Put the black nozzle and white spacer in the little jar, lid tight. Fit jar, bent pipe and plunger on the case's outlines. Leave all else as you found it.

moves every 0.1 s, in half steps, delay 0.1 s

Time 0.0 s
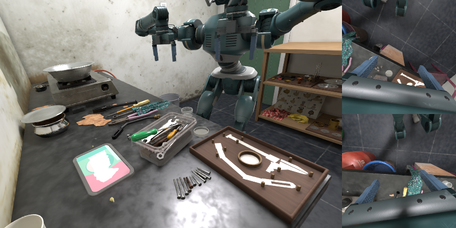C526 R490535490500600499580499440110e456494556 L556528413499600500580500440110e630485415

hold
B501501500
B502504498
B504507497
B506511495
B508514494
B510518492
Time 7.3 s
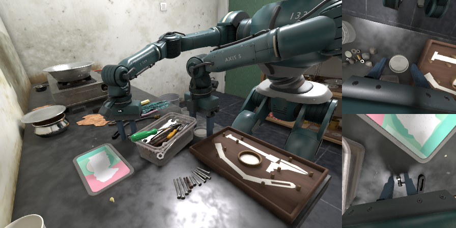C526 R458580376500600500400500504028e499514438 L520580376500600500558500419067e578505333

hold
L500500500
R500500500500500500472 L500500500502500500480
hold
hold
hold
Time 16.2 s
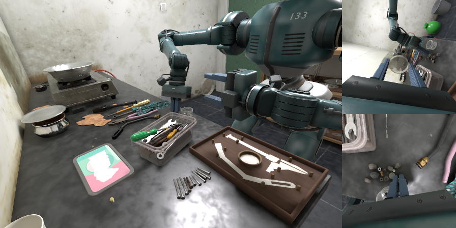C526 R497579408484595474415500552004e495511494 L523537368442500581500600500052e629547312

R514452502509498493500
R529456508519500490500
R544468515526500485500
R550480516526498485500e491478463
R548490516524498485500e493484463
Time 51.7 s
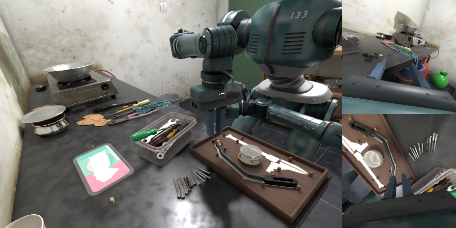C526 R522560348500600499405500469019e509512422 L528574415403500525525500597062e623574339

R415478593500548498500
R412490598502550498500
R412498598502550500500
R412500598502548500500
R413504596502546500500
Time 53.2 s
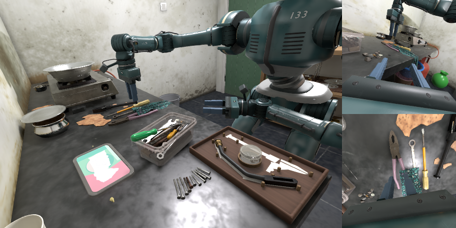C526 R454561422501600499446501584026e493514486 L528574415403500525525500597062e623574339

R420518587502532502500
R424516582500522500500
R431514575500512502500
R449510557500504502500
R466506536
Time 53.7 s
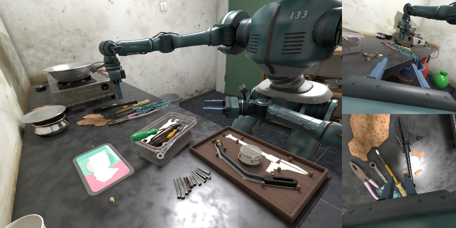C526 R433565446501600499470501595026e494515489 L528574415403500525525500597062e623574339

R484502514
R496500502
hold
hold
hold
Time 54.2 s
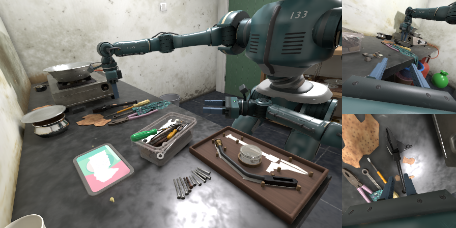C526 R429566450500600499470501595026e494515488 L528574415403500525525500597062e623574339

R500508500
R500518502
R499530504502502500500
R499538504
R498540502
R500538502
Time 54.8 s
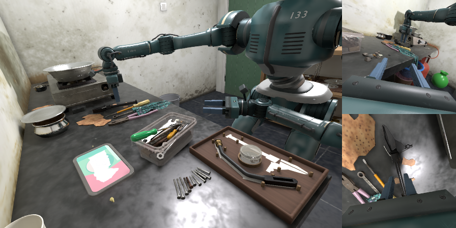C526 R429572451500600500471500596026e494517487 L528574415403500525525500597062e623574339

R500528502
R500520500
hold
R500502500
R500500500500500500474
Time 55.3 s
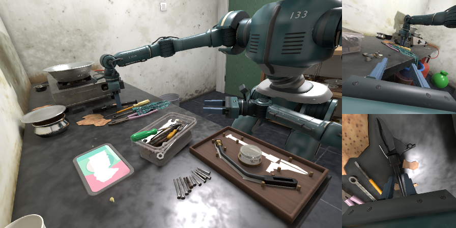C526 R429579451500600500471500596026e494520487 L528574415403500525525500597062e623574339

hold
R500500500
hold
hold
hold
R500488500
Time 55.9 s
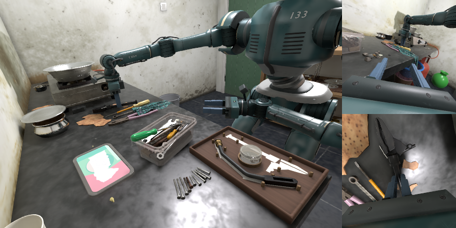C526 R429579451500600500471500596011e494520487 L528574415403500525525500597062e623574339

R504476498
R516462486500498502500
R533452472500496502500
R555454453498490500500
R573460438498480498500
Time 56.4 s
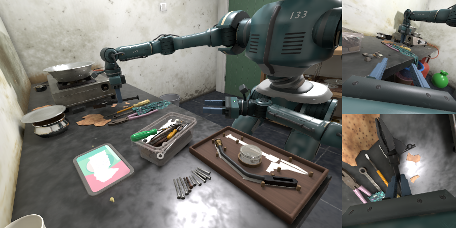C526 R434570447499600501468499595011e494517490 L528574415403500525525500597062e623574339

R586466429500468498500
R589468424500462500500
R591468422500458500500
R593468422500456498500e494488481
R591468422498454498500e493488475
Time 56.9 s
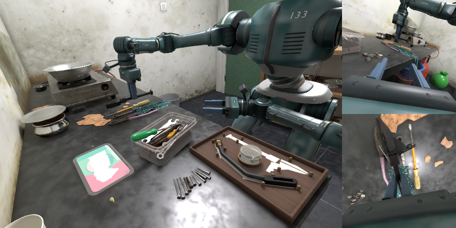C526 R457561428499600501440499580011e495515492 L528574415403500525525500597062e623574339

R591468424500456498500e492490467
R591468424500456498500e490490453
R591468422500456500500e489488445
R589466424498456500500
R590468426500456500500
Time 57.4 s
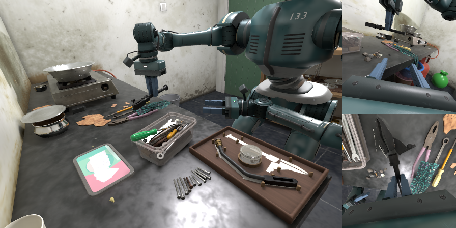C526 R482553407499600500412499548011e492512481 L528574415403500525525500597062e623575339

R590472426500458498500
R589480424498458500500
R589488424498458500500
R589492424500458500500e512478418
R590496426500458498500e518472417
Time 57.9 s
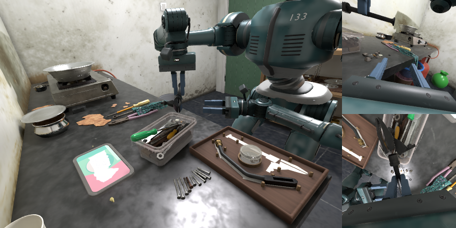C526 R506548387499600500400499510011e492510460 L528574415403500525525500597062e623575338

R589498424498458500500e525478412
R590504426498458500500
R588508427498458500500
R584522431500458498500
R577538436500460500500
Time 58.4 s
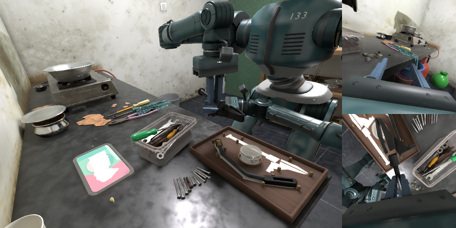C526 R530549367499600500405499470011e500505436 L528574415403500525525500597062e623574339

R569552443498464500500
R566560445498470500500
R559560452498480500500
R551552459498490498500
R535536471498496498500
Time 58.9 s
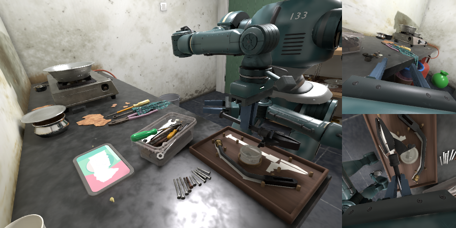C526 R548564352499600500416499445011e512512418 L528574415403500525525500597062e623574339

R520520481
R507506491
R502500498
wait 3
R500500500
R500502500
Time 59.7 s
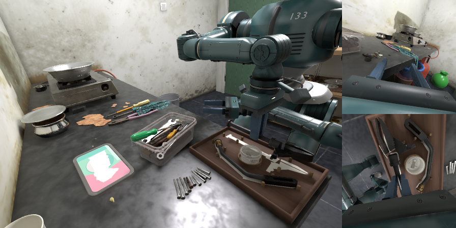C526 R552568348500600500417500444011e517515414 L528574415403500525525500597062e623574339

R500506500
R502508500
R502510500
R500510500500498500500
R500510500
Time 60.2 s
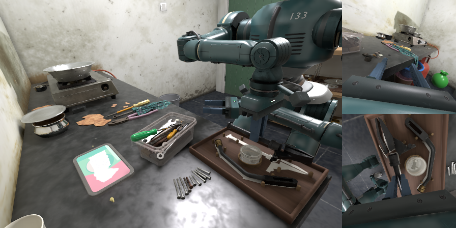C526 R552570348500600500417500445011e517516414 L528574415403500525525500597062e623574339

R500510500
R500510500
R500510500
R500510500
R500510502
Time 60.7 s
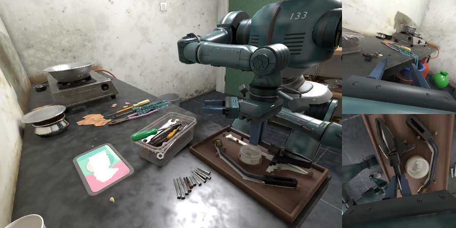C526 R552573348500600500417500444011e517517414 L528574415403500525525500597062e623574339

R500510502
R500510500
R500510498
R500508500
R500506500
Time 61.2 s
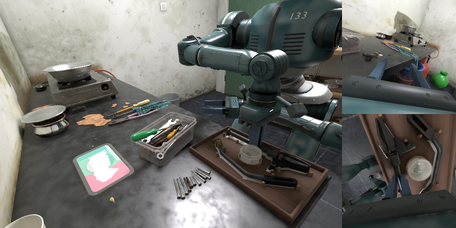C526 R552576349500600500417500444011e517519414 L528574415403500525525500597062e623574339

R500504500
hold
R500498500500500500500
hold
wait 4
R500500500500500500510
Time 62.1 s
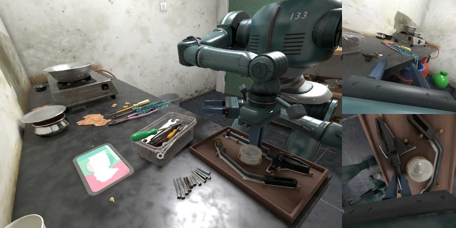C526 R552577349500600500417500444011e517519414 L528574415403500525525500597062e623574339

R500500500500500500506
hold
hold
hold
hold
R500496500
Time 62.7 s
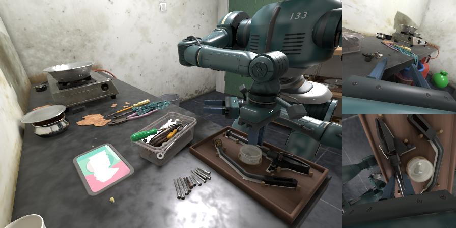C526 R552577349500600500417500444018e517519414 L528574415403500525525500597062e623574339

R500486500
R500468500
R502450500
R510436497500500500523
R519428494
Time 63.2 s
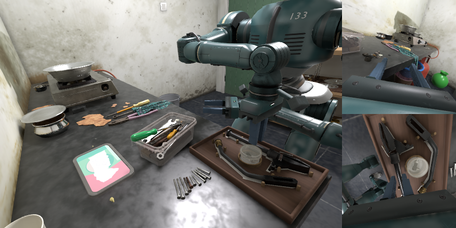C526 R553570349500600500417500444017e517516414 L528574415403500525525500597062e623574339

R529426492
R537428491
R533438490
R525456493
R514476496
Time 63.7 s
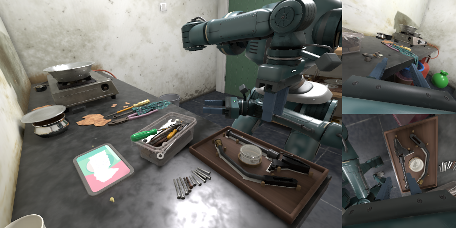C526 R560551347500600500417499444040e522506410 L528574415403500525525500597062e623574339

hold
R500498498
R500500500
hold
hold
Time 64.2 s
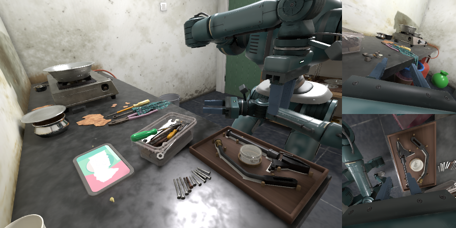C526 R562548346500600500417500444040e523504409 L528574415403500525525500597062e623574339

hold
hold
hold
hold
hold
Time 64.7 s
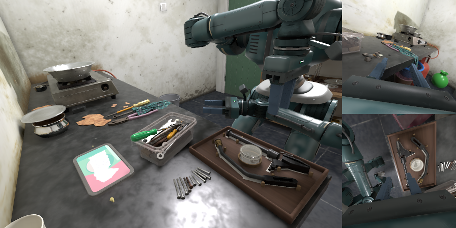C526 R562548346500600500417500444040e523504409 L528574415403500525525500597062e623574339

done
